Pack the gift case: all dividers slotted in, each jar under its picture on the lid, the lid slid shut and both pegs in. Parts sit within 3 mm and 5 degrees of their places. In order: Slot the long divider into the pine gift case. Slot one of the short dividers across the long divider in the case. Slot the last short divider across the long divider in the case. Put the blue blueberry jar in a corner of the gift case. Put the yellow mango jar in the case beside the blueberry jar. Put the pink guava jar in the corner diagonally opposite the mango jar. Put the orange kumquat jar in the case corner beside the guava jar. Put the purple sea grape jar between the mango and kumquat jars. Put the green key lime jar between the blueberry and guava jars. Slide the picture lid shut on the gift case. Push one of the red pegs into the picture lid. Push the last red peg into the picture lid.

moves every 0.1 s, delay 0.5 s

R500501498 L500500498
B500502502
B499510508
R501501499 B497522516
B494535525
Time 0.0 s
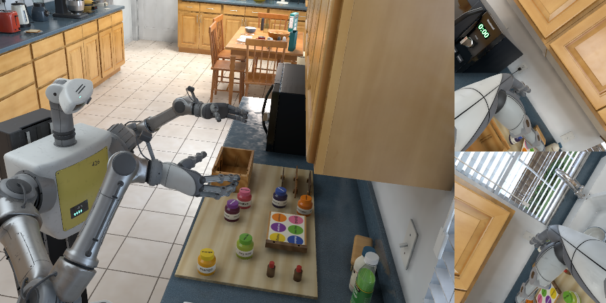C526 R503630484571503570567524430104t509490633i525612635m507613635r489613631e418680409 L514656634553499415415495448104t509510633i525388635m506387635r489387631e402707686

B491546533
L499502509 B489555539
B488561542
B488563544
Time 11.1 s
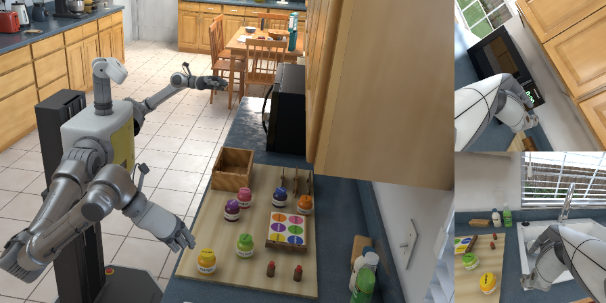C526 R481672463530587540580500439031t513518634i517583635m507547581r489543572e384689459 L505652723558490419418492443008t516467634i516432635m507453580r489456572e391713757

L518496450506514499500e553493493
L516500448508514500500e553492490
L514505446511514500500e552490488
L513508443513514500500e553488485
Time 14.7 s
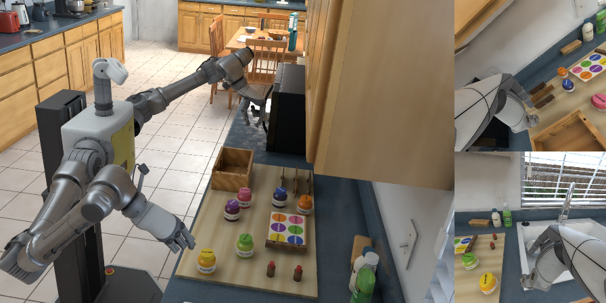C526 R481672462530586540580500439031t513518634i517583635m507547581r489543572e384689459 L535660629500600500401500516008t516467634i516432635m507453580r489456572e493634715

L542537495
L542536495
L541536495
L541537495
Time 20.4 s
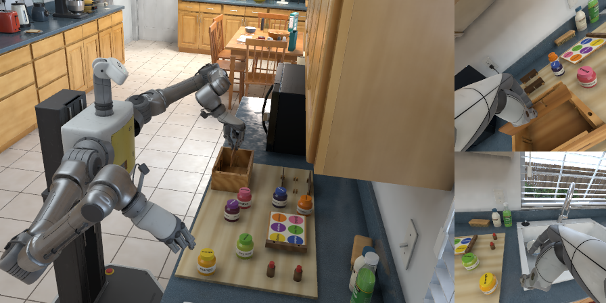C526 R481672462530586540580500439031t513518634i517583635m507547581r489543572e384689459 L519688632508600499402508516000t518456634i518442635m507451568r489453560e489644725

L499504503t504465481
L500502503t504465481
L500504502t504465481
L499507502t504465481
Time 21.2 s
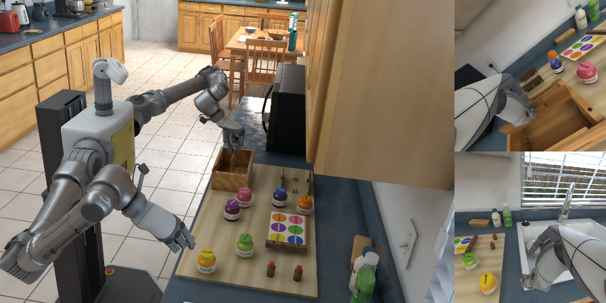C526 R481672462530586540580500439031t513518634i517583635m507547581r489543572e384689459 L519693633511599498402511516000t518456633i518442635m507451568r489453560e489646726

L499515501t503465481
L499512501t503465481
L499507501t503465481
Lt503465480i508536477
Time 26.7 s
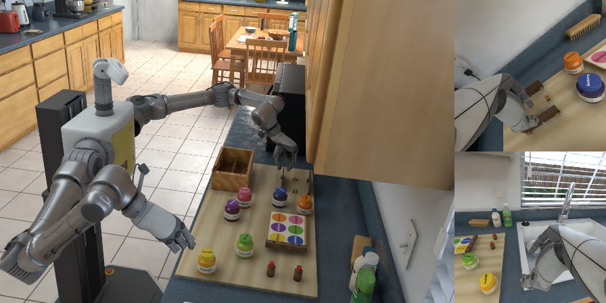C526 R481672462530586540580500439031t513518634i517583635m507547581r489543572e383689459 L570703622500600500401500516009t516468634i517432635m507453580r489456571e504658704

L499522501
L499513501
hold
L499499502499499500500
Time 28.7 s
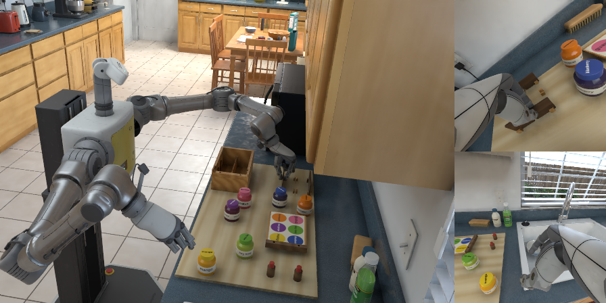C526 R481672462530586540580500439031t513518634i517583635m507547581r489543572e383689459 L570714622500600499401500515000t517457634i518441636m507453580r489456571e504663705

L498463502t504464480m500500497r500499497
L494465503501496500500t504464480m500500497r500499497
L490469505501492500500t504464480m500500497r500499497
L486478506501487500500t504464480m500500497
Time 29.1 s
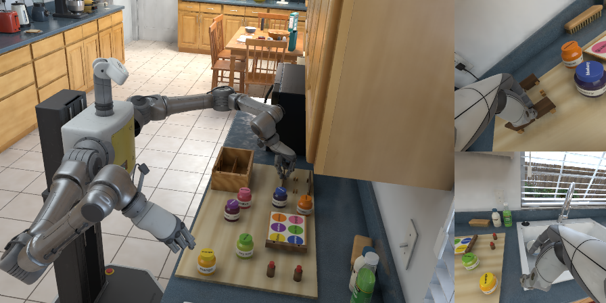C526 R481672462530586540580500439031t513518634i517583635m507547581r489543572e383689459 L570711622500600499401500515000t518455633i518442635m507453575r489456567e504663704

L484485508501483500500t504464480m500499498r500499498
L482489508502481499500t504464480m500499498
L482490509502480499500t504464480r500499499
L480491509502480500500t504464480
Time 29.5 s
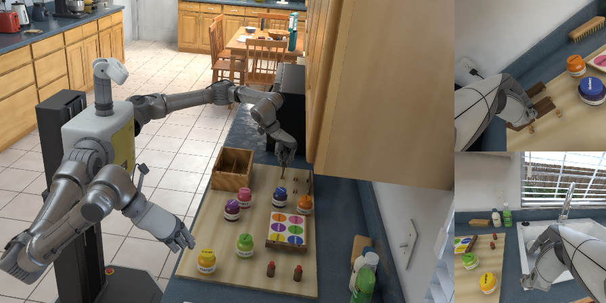C526 R481672462530586540580500439031t513518634i517583635m507547581r489543572e383689459 L568698622500600500401500512000t518455633i518442635m507453571r489455563e504656704

L479492509502481500500t504464480
L479493510502481500500t504464480
L478494510502480500500t504464480e499483489
L479496510502480500500t504464480e496474488
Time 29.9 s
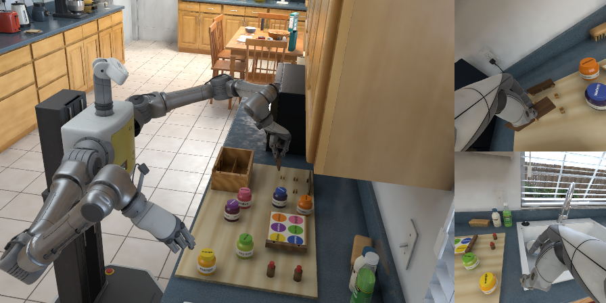C526 R481672462530586540580500439031t513518634i517583635m507547581r489543572e383689459 L562691625501600502401501487000t518455633i518442635m507452568r489454560e503649703

L480497509502480500500t504464480e495472487
L481498509502480501500t504464480e495474486
L481498509502481501500t504464480e495475485
L481499510502481500500t504464481e494476485
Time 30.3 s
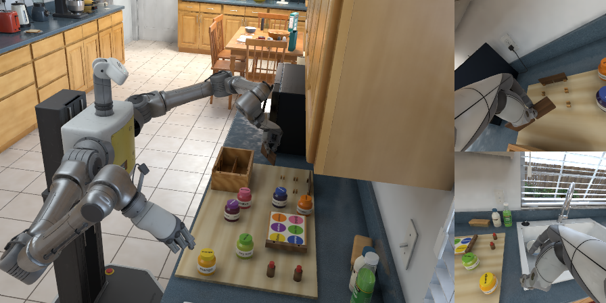C526 R481672462530586540580500439031t513518634i517583635m507547581r489543572e383689459 L553688629501600504408502460000t518455633i518442635m507452568r489454560e503644700

L481500510502480500500t504464481e494478484
L480500510502480500500t504464480e493479485
L480500509502480500500t504464480e493479485
L479501510502480500500t504464480e492480486
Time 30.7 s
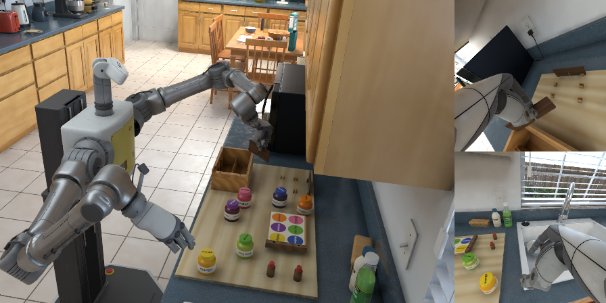C526 R481672462530586540580500439031t513518634i517583635m507547581r489543572e383689459 L545687632500600506424504435000t518455633i518442635m507452568r489454560e501633696

L479501510501480500500t504465480e492480486
L479501510501481501500t504465480e491481487
L480500510501481501500t504465481e491482487
L484500508502484500500t504465481e494488489
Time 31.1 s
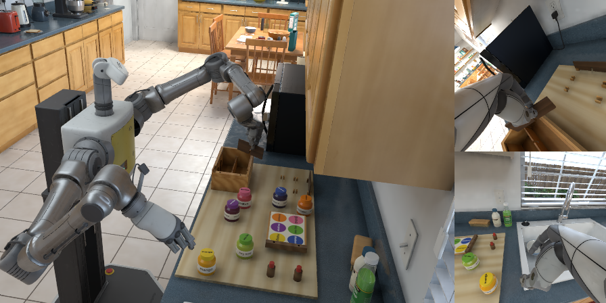C526 R481672462530587540580500439031t513518634i517583635m507547581r489543572e383689459 L537687635499600508445506417000t518455633i518442635m507452568r489454560e498624691

L489500506501489500500t504465481e497493491
L494501504500494501500t504465481e499497495
L497500502500498501500t504465481
Lt504465481i507536478
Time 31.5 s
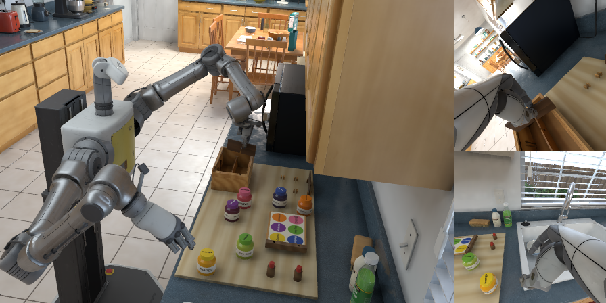C526 R481672462530586540580500439031t513518634i517583635m507547581r489543572e383689459 L528688639496600509470508405000t518455633i518442635m507452568r489454560e494615686

Lt504465481
Lt504465481
L499501500t504465481
L498503500501499501500t504465481e500498491
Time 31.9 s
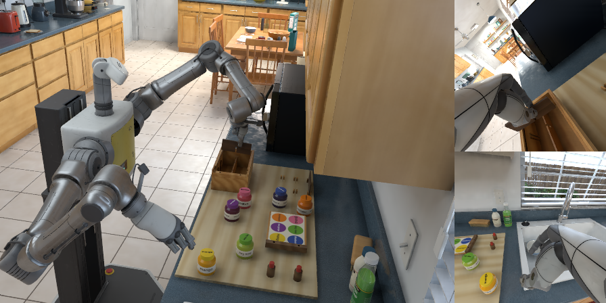C526 R481672462530586540580500439031t513518634i517583635m507547581r489543572e383689459 L524688641495599510484509402000t518455633i518442635m507452568r489454560e491610684

L498505500t504465481e499497489
L499506500t504465481e499497491
L500506501t504465481
L501505501t504465481
L501505501t504465481
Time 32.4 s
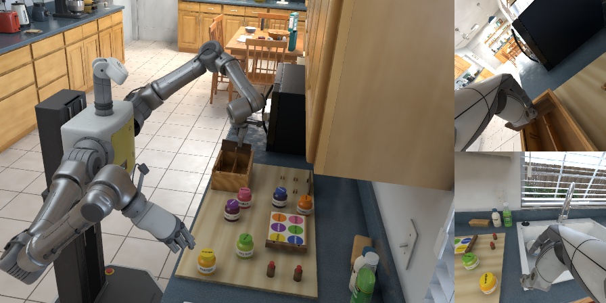C526 R481672462530586540580500439031t513518634i517583635m507547581r489543572e383689459 L524688640494599510484509402000t518455633i518442635m507452568r489454560e492610683

L501505501500500499500t504465481
L499506501499500497500t504465481
L497507502499500496500t504465481
L496510502499500496500t504465481
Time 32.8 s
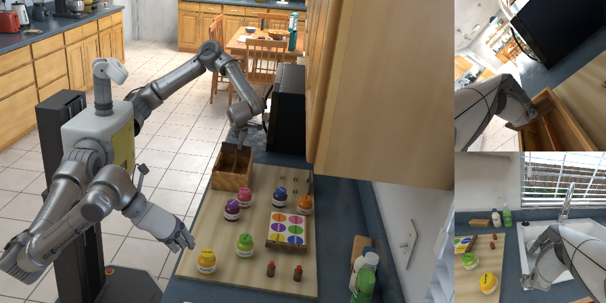C526 R481672462531586540580500439031t513518634i517583635m507547581r489543572e383689459 L524691640494599511485510402000t518455633i518442635m507452568r489454560e491609680

L497512502499500496500t504465481
L498514502t504465481
L499515501t504465481
L499515501t504465481
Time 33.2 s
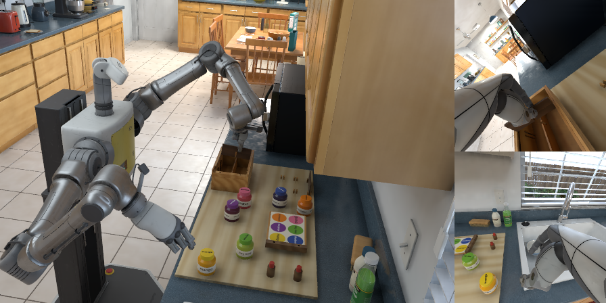C526 R481672462530586540580500439031t513518634i517583635m507547581r489543572e383689459 L525694640496599510485510402000t518455633i518442635m507452568r489454560e492610680

L499514501t504465481
L499509501t504465481
Lt504465481
L499499501500500499500t504465481
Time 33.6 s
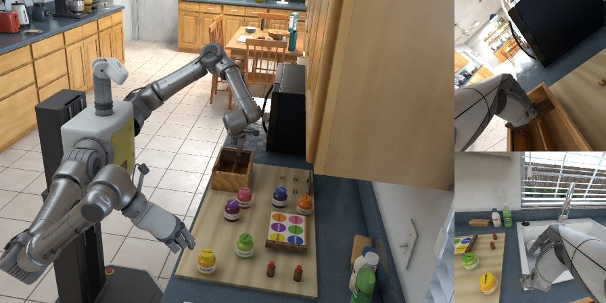C526 R481672462530586540580500439031t513518634i517583635m507547581r489543572e383689459 L524699640500600510485510402000t518455633i518442635m507452568r489454560e493612680

Lt504465481i508537477
Lt504465481
L499500502t504465481
L499508502t504465481
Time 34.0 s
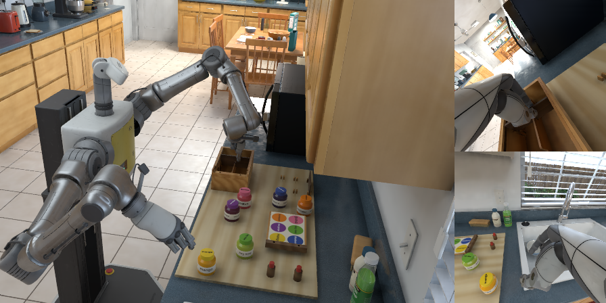C526 R481672462530586540580500439031t513518634i517583635m507547581r489543572e383689459 L524704640500600510485510402000t518455633i518442635m507452568r489454560e495615679

L499516501t504465481
L499519501t504465481e506510492
L499517501t503473487i506529485e505508493
L499510501t501490497i502510496
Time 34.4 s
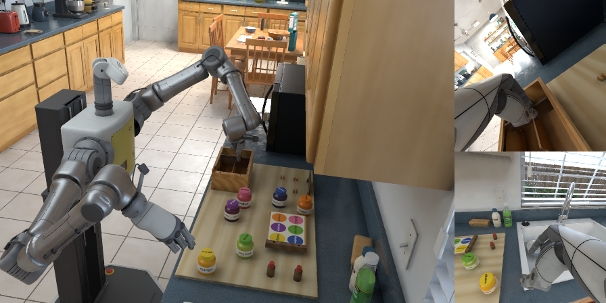C526 R481672462530586540580500439031t513518634i517583635m507547581r489543572e383689459 L524704640501599510485510402000t518455633i518442635m507452568r489454560e495615679

Lt500501500i500499500
hold
Lt500501500
Li500500499
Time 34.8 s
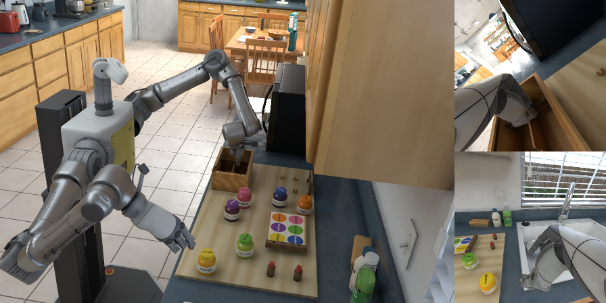C526 R481672462530587540580500439031t513518634i517583635m507547581r489543572e383689459 L524711640501599510485510402000t518455633i518442635m507452568r489454560e497617678

Lt500502499i500498499
Lt499505500i499495500m500501503r500501503
Lt499506500i499495500m500501505r500501506
Li499497501m500503506r500501506
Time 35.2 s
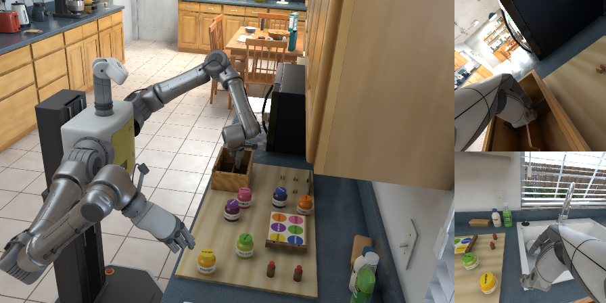C526 R481672462531586540580500439031t513518634i517583635m507547581r489543572e383689459 L524713640501599510485510402000t517458634i518440636m507452568r489454560e498619677

Lm499500507r500501506
Lm499500505r500501505
Lt500500501m500499504r500501504
Lr500501502
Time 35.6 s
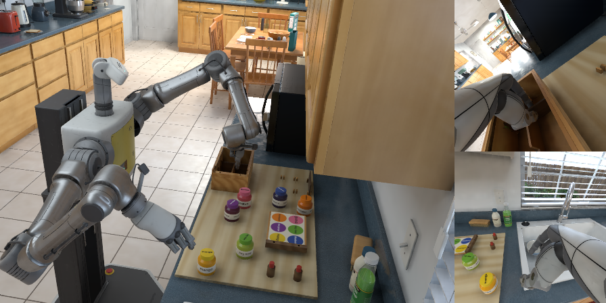C526 R481672462530586540580500439031t513518634i517583635m507547581r489543572e383689459 L524713640501599510485510402001t517461634i517436635m507452570r489454562e498619677

Lm500500502
L499497501
L499484501
L499468501t500501500
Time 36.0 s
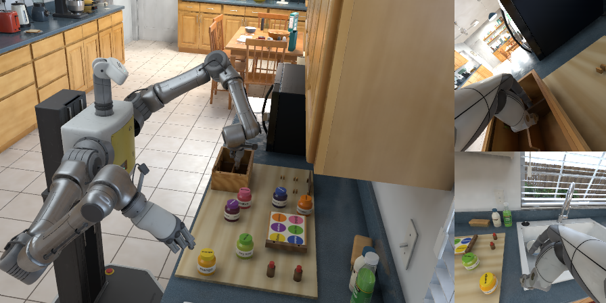C526 R481672462530586540580500439031t513518634i517583635m507547581r489543572e383689459 L524713640501599510485510402004t516464634i517434636m507453577r489456570e498619677

L502457500500501500500t500503500i500497500
L506457499500503500500
L515471496500509501500
L523488493499516501500t500501500
L529498492499519501500e501501496
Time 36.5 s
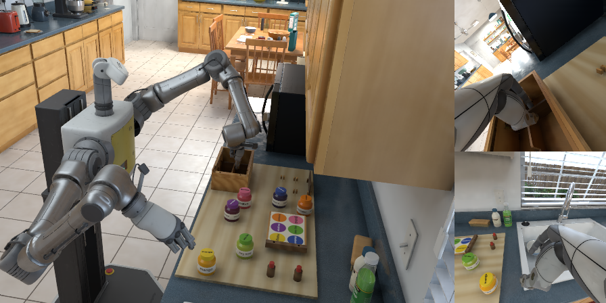C526 R481672462530586540580500439031t513518634i517583635m507547581r489543572e383689459 L524710640501599510485510402004t516464635i517434636m507453580r489457571e497617678

L531500491499520500500
L531500490499520500500
L531500490499521500500
L532500490499521500500
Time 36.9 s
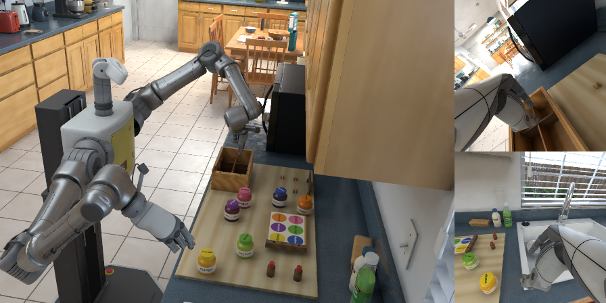C526 R481672462531586540580500439031t513518634i517583635m507547581r489543572e383689459 L527694639501600510479510403008t516467635i517432636m507453580r489457571e492610680

L532501491498520500500
L532501491498520500500
L532501490499521500500
L532500490499521500500
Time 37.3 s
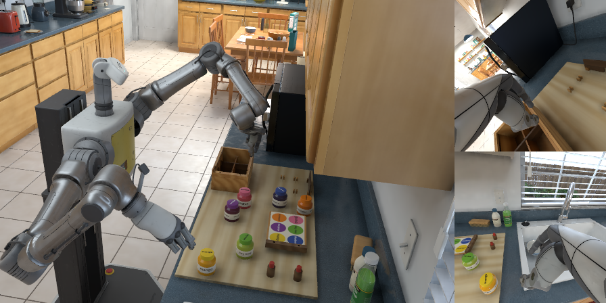C526 R481672462530586540580500439031t513518634i517583635m507547581r489543572e384689459 L540694635501600508453508412008t516467635i517432636m507453580r489457571e493611680

L531501490498520500500
L531501491498520500500
L530502492498520500500e507513502
L530503491498520500500
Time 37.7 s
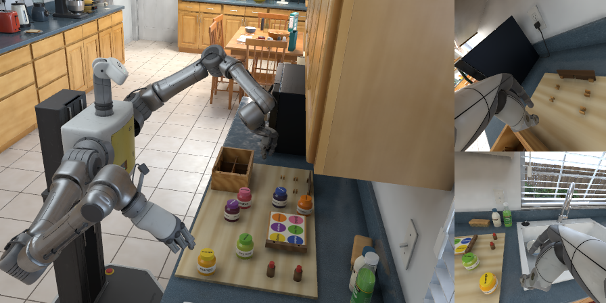C526 R481672462531586540580500439031t513518634i517583635m507547581r489543572e384689459 L554694631502600506429505429008t516467635i517432636m507453580r489457571e495615681

L529505491498520500500
L531507490498521500500
L532510490498521500500
L531513491498520500500
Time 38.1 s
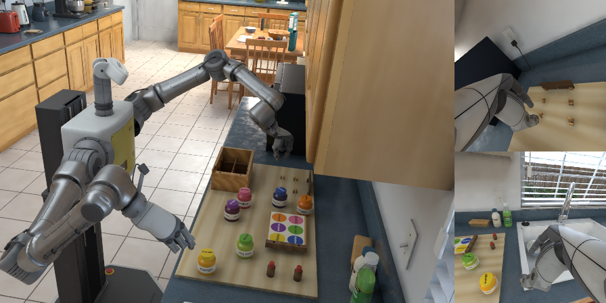C526 R481672462531586540580500439031t513518634i517583635m507547581r489543572e383689459 L568694626501600504412503453008t516467635i517432636m507453580r489457571e497620682

L529514490498519500500
L525512492498517500500
L520510494498514500500
L511506498499509499500
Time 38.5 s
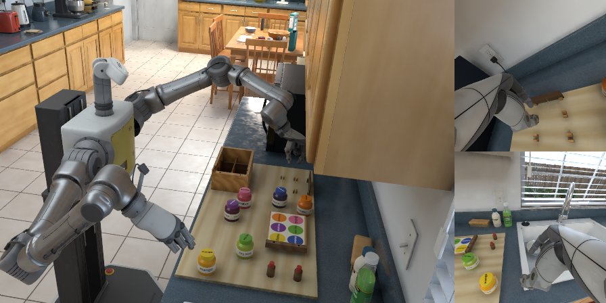C526 R481672462531586540580500439031t513518634i517583635m507547581r489543572e383689459 L581696622501600502402501481008t516467635i517432636m507453580r489457571e501627683

hold
hold
hold
hold
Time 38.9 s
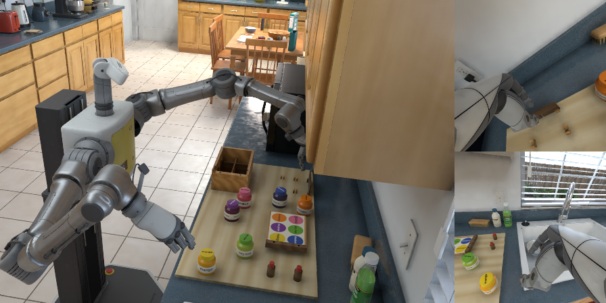C526 R481672462530587540580500439031t513518634i517583635m507547581r489543572e383689459 L594701618499600501400499508008t516467635i517432636m507453580r489457571e506639681

hold
L499512501
L499524501
L500527501
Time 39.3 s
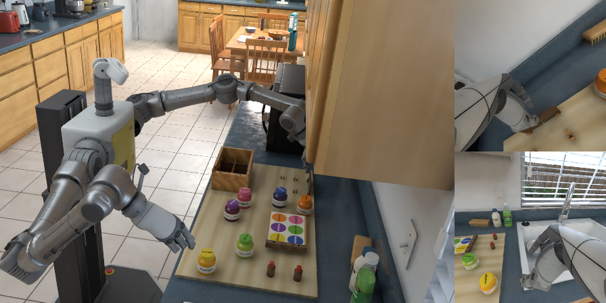C526 R481672462530586540580500439031t513518634i517583635m507547581r489543572e383689459 L597703618500600500401500516008t516467635i517432636m507453580r489457571e507643680

L500523502
L499512502499500500500
L498504502
hold
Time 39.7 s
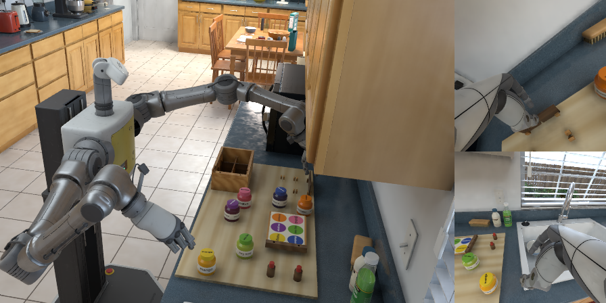C526 R481672462531586540580500439031t513518634i517583635m507547581r489543572e383689459 L597706617500600500401500516008t516467635i517432636m507453580r489457571e507644680

Lt501497500i500503500
Lt501494500i500506500
L499499501t501494500i500506500
Lt501495500i501507500m500500501
